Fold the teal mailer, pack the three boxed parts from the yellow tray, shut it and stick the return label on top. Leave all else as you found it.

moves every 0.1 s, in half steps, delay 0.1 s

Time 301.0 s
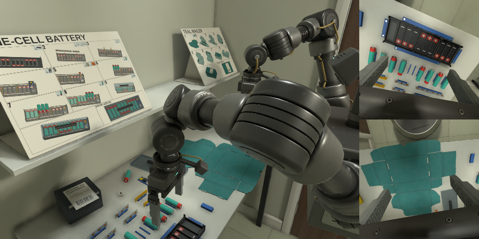C524 R571586452500600500454500411110e636508479 L498619363500600500454500411110e538536316

hold
R500496500 L500496500
R500490500e500490500 L500488500e500490500
R500478500e500478500 L500478500e500478500
R500466500e499464501 L500468500e499466499
R501458501e500456500 L500458500e500458500
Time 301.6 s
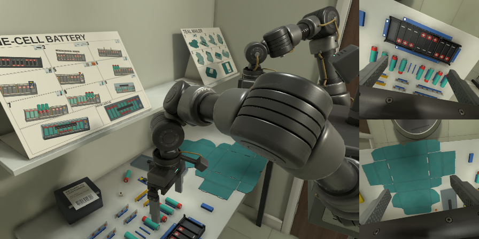C524 R571583452500600500454500411110e636506479 L498616363500600500454500411110e538534316

R501448501e501452499 L500448500e501452501
R500444500e504452496 L501442501e504448501
R501448499e503454497 L501448501e503450500
R501454499e500454500 L500454500e500454500
R500452500e500454500 L500454500e500454500
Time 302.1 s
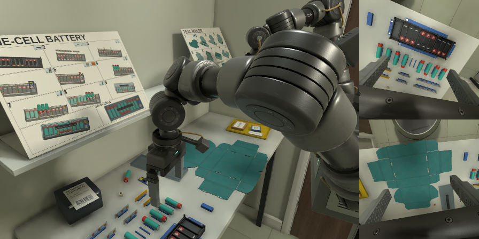C524 R571570452500600500455500411110e637494478 L498603363500600500454500411110e538522316

R499456501e500454500 L500456500e500454500
R500456500e500456500 L500454500e500454500
R501454501e500456500 L501452499e500454500
R501456501e500456500 L501454501e500456500
R500456500e500456500 L501456501e500456500
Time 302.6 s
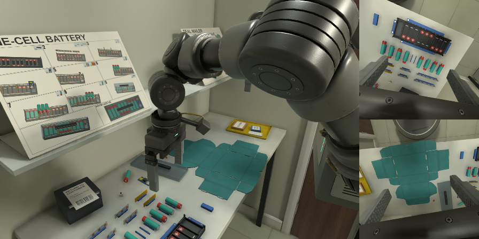C524 R571559452500600500454500411110e637483478 L498591363500600500454500411110e539511316

R500458500e500456500 L500458500e499456499
R500456500e500456500 L500458500e500456500
R500456500e500456500 L500458500e500456500
R501456499e500456500 L500456500e500456500
R500456500e500456500 L500454500e500456500
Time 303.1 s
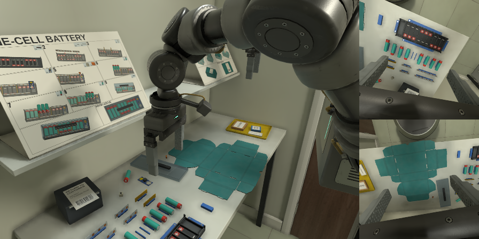C524 R571548452500600500454500411110e637472478 L498580363500600500454500411110e538500316

R500456500e500456500 L500456500e500456500
R500456500e500456500 L500456500e500456500
R500456500e500456500 L500458500e500458500
R501460501e499458501 L503458500e499458499
R501466501e496458504 L503464500e497462497
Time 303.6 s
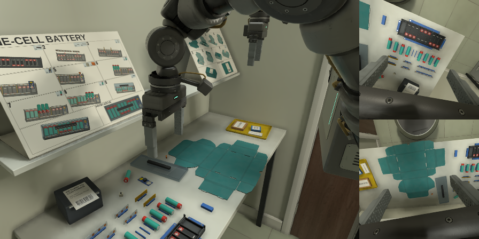C524 R571537452500600500454500411110e637461478 L498569363500600500454500411110e538489316

R500476500e495466506 L500476500e494470497
R500486500e496480504 L499488501e496484499
hold
L500498500
hold
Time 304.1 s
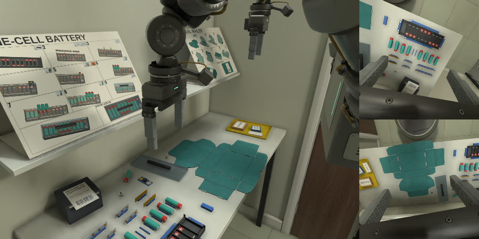C524 R571533452500600500454500411110e636454479 L498565363500600500454500411110e538483315

hold
hold
B499500498
B496500489
B491500473
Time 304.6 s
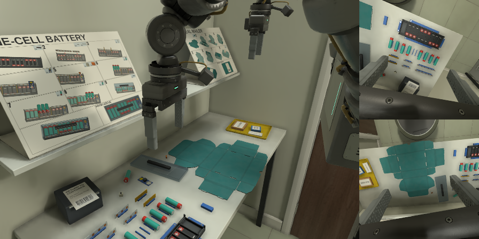C524 R571532452500600500454500411110e636454479 L498565364500600500454500411110e538483316

L503498503 B486501457
R509498502 L506496505 B482501445
R509498505 B479501437
B477501432
L500498500 B477501433
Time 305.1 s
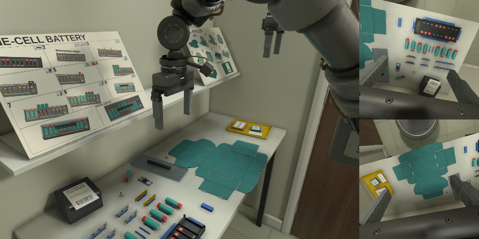C524 R592532462500600500438500422110e657454476 L503565389500600500438500422110e533483332

B479501438
B482501447
L499500499 B486501461
R497500500 B492500478
L496502496
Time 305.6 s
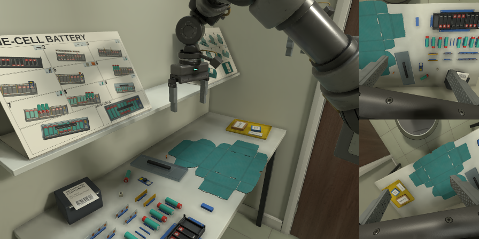C524 R615532466500600500424500435110e684454466 L513565413500600500424500436110e531482353

R491500498
R493502499
hold
hold
hold
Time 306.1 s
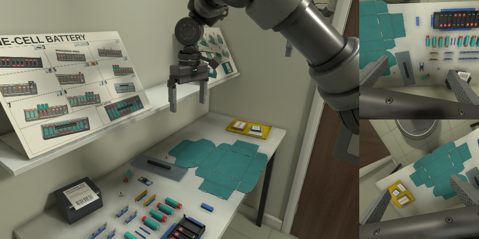C524 R614533466500600500423500436110e685454466 L513565413500600500423500436110e531483353

hold
hold
R496538510500520500491 L497502500500500500460
R497580519500542503479e476532572 L500500500500500500460
R497618530499558504500 L501500501500500500460
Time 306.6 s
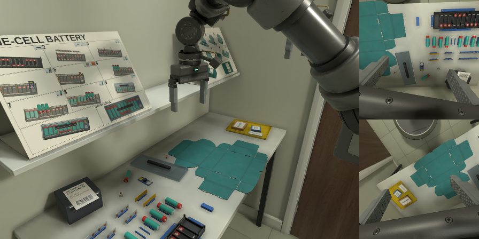C524 R614537467500600500418500443110e684454467 L513565413500600500423500436100e531483354

R498632538499566507471 L502498504500500500460
R498638538500572506500 L500500503500500500460
R498640533500574506487 L500500500500500500460
R495640530500574506500e440570564 L500500497500500500460
R495640533500572506488e438574557 L500500497500500500460
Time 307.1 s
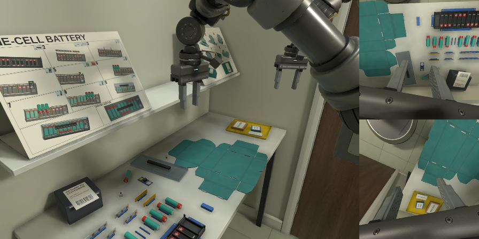C524 R613571476496600501400496499064e673469489 L513565413500600500423500436033e531483353

R496640534500572506500e436582553
R498638536499574507490e441596557
R498624536497578506500e455608565
R496606534497582506490e469604558
R495594533495584506500
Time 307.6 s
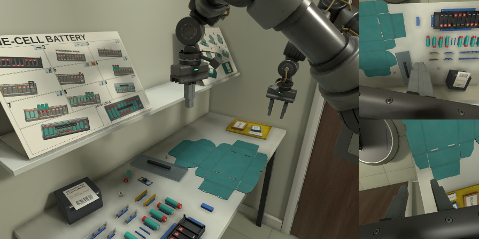C524 R612605484493600504420492560035e658492504 L513565413500600500423500436000e530482353

R496586531495584506491e491598549
R498582533495584506500e497598545 L500498500
R498582533495584506491e501594538
R496582531495582506500e506598535
R496582531493582505493e507602531
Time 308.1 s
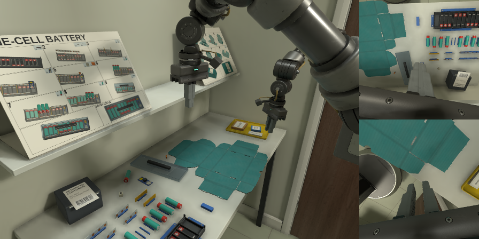C524 R611627492492600505481494598014e656516516 L513565413500600500423500436000e531483353

R496582531493584505500e508590524
R496580531495582506495
R499568526496568504500
R497548519497548503500
R499526510499528501500
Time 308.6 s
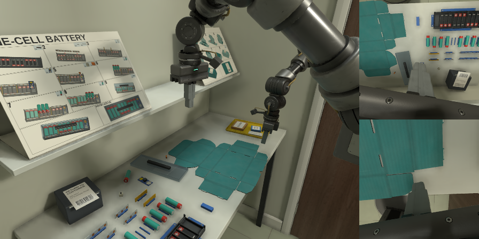C524 R610645500491599505546499589000e658538522 L513565413500600500423500436000e531483353

hold
hold
hold
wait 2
L498500496501502501500
L492498488504508504500
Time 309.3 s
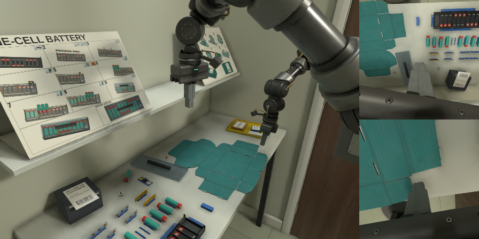C524 R610648500491599506553500585000e658541522 L513565413500600500423500436000e531483353

L483496477510514507500e508494459
L478496467515522511500e514492437
L477496460519530515500e517496416
L482500457524536516500e517506403
L489506461528538517500e519516391
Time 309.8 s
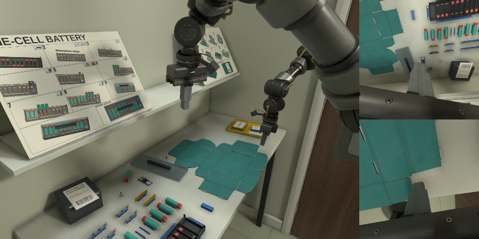C524 R610648500491599506553500585000e658541522 L509564407494599510415500448000e532482341

L501510469529542518500e519526388
L513512482532542518500e518536393
L524512494534542519500e517544403
L533512505533538517500e514550413
L537508512531532514500e509550430
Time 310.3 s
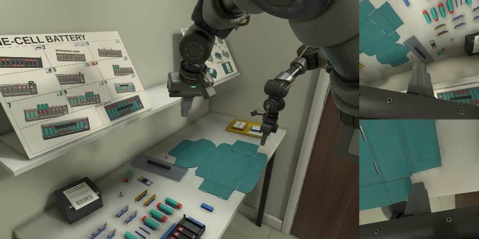C524 R610648500491599506553500585000e658541522 L510567401488591540402495481000e537489315

L536504516526528513500e506544446
L529502515520520510500e504534463
L519500512513512506500e503522479
L510500507506506503500
hold
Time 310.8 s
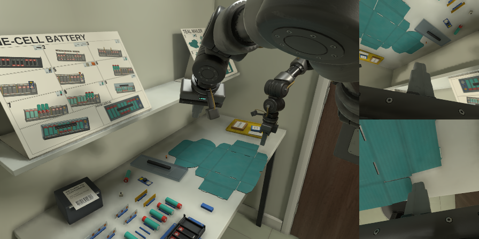C524 R610648500491599506553500585000e658541522 L517568404490580560401488500000e538499302

hold
hold
hold
L499504499
L497510495
L494518489503498500500
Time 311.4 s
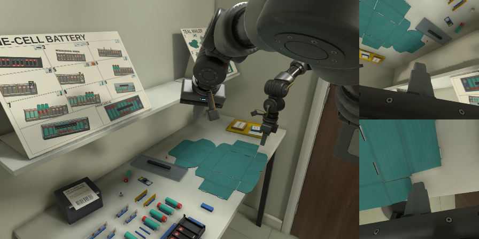C524 R610648500491599506553500585000e658541522 L518568404490579560401487501000e538499302

L491528484504498498500
L489540482503498497500
L492552482503500497500e485564478
L498564487503502494500e479580478
L507576493503504494500e478590483
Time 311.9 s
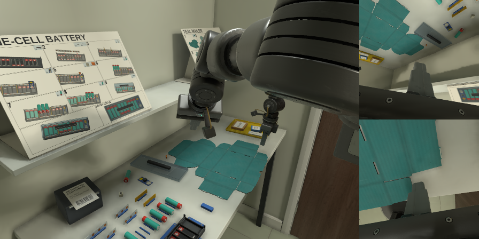C524 R610648500491599506553500585000e658541522 L516578400492578563401489500000e536509298

L517586499503508494500e477596490
L529594510501514493500e472604502
L544602523500520494500e466610517
L557606535498524496500e464612532
L575604548497532497500e460616550
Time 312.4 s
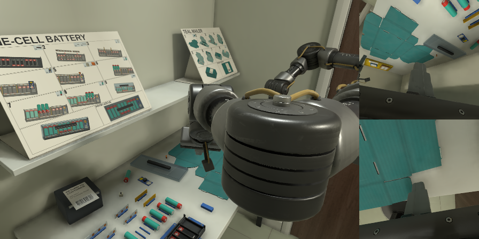C524 R610647500491599506553500585000e658541522 L522601403503577564401495511000e529534297

L589600556496540499500e459610570
L601592564497546503500e459598584
L610586563496554507500e459586603
L615578557495560512500e463572617
L613570550492564517500e463552631
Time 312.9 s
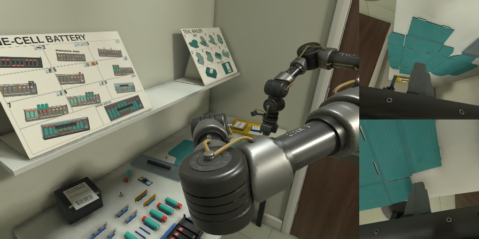C524 R610648500491599506553500585000e658541522 L547625417525579556413494549000e519561315

L608562541493568523500e468534641
L597556530494570527500e475518644
L582550517493572532500e481502644
L560544505493572534500e489486641
L538538496492570536500e498474635
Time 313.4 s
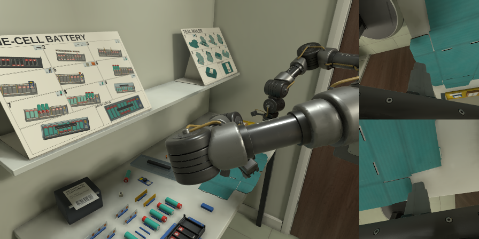C524 R610648500491599506553500585000e658541522 L571640425533588533459482590000e513569350

L518534492492568539500e503462629
L499528489492564539500e509454618
L484522488492558539500e514450607
L472514489492552536500e519452592
L463508491492548536500e520452582
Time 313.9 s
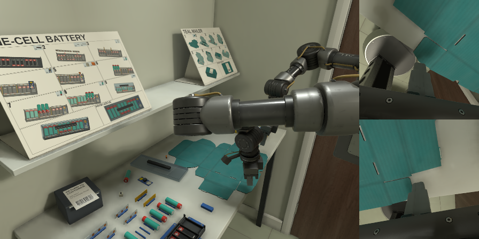C524 R610648500491599506553500585000e658541522 L572647423514598513519485597000e514560380

L461504492492540530500e519454568
L461500495493532526500e520460556
L467498498494524522500e515470543
L476496497497518516500e513476530
L486496498498512509500
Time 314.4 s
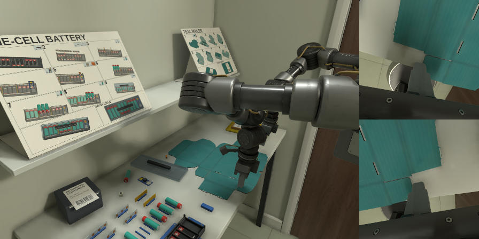C524 R610648500491599506553500585000e658541522 L563648422494600506550498587000e518549396

L493498499499504504500
hold
hold
hold
R505526491 L511526497
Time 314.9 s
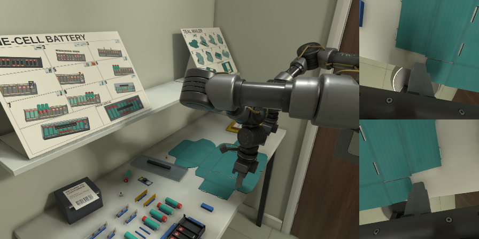C524 R610648500491599506553500585000e658541522 L562648422491599505552500585000e519547398

R509550487 L518548492
R508550488500498500500 L514550494
R501532496 L506534500
R500522497 L503522500
R500518497 L501516499
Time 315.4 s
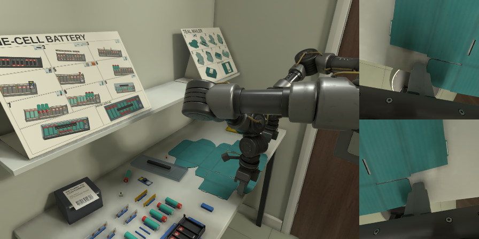C524 R611657498491599505552500585000e657548521 L564657421491599505552500585000e521555399

L500510500
hold
hold
R499506501 L500506500
R499504501 L500504500
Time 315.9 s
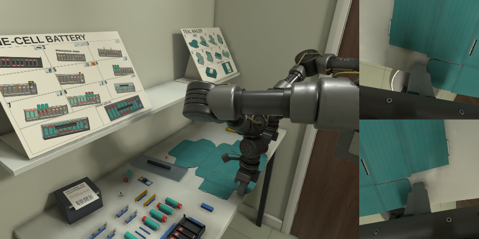C524 R611657498491599506552500586000e657549521 L564657421491599506552500585000e521556399

R494502497 L503504505
R491502492 L506502511
R490498491 L506498514
R494492492 L503492508
R496480496 L502482507
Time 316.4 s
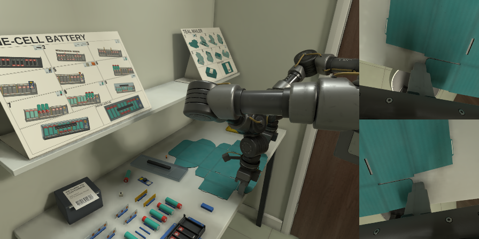C524 R610657497491599506552499586000e655549520 L565657422491599505552501585000e522556401

R495472493 L505472507
R492466488 L508466512
R492466485e494470497 L511464515e502484507
R489466479493500505500e501472501 L513466522507500495500e499468504
R486470474488500508500 L516470525512500492500
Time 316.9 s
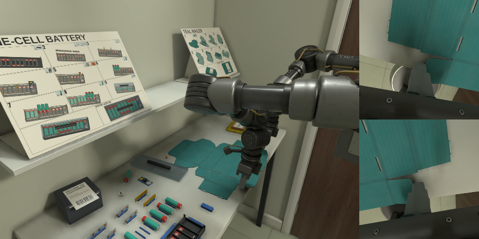C524 R609650496491599506552499585000e655544520 L566650424491599505552501585000e522552403

R483476468484500509500 L517474532516500491500
R481480467482500508500 L520480534518500489500
R486490474486500506500 L516490527
hold
L501498501501500499500
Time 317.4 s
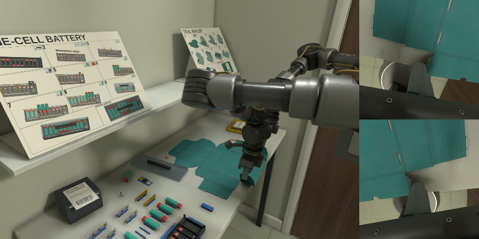C524 R606645490485599495552512585000e658542522 L569645430497599515552488585000e520548400

hold
R500500500
hold
R499500499 L501500501
R491502486495498503500 L508502515505500497500
R481502470489498506500 L519502530512500492500
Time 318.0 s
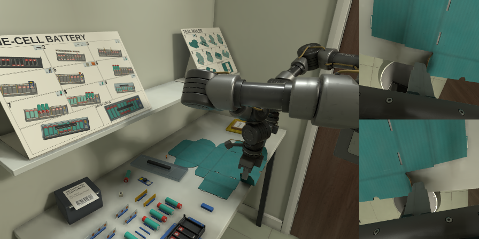C524 R606645490485599495552512585000e658542522 L570645430498599516552488585000e520548400

R476508457489500506500 L525508541511500494500
R473512452 L527512545
R473520455 L527520545500500500500
R475528459501500499500 L525528541499500501500
R481536470 L519536530
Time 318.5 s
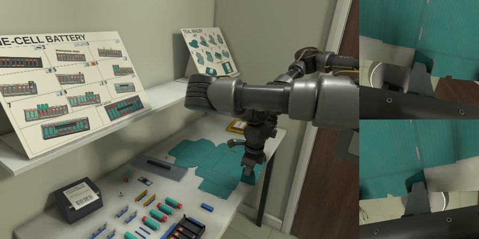C524 R600647480481598489551519584000e654546520 L575647439501598521551481584000e523552404

R489540479503500500500 L512540519499500501500
R495536490 L506536508
R500528497 L503526503e506516505
L500514500
R501508501
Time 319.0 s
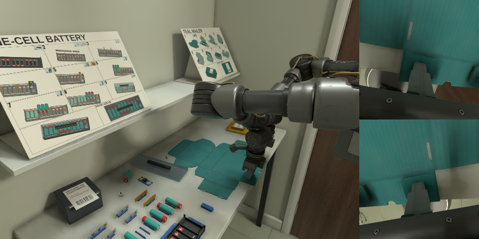C524 R597655475482598491551518584000e649553516 L578655444500598520552483584000e527558409

hold
hold
R517488526504500496500e505474507 L481490473495500503500
R524468554511502494500e512452513 L460472451492500506500
R490462574514502502500 L427464467495500512500
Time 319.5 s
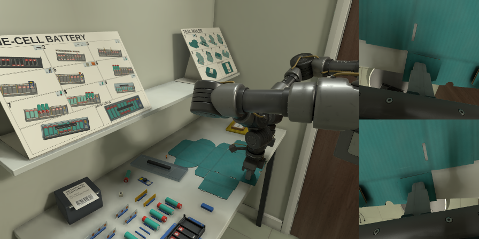C524 R599654479483598492552515584000e649552516 L576654441499598518552485584000e527558409

R443474578516502512500 L401470505502498518500
R407488580515502519500 L385486539507498522500
R388498580514504520500 L377498559511498523500e486482477
R385508577512504519500 L378508568511498521500
R392516570511502518500 L385514566511498518500
